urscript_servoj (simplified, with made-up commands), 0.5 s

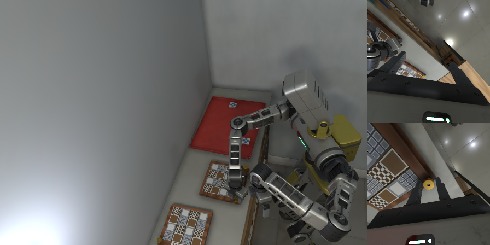R joints 83 4 -94 75 -96 84 -144, 454 41 44, 0 0 -100, -59 81 0, 34. L joints 120 50 -92 103 -67 105 -125, 401 221 298, 0 0 -100, 0 100 0, 110. Torso joints 407. Base. Camera 649 830 1466, -2 -71 -71, -97 19 -16
right: servoj([1.4480, 0.0750, -1.6334, 1.3163, -1.6685, 1.4706, -2.5203])
right: rq_move(175)
left: servoj([2.0867, 0.8740, -1.6097, 1.7906, -1.1608, 1.8405, -2.1747])
left: rq_move(0)
set_torso([0.407])
set_base([0.000, 0.000, 0.0000])

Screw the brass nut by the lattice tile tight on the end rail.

right: servoj([1.4471, 0.0752, -1.6323, 1.3163, -1.6694, 1.4710, -2.4869])
right: rq_move(254)
set_base([0.000, 0.000, 0.0001])
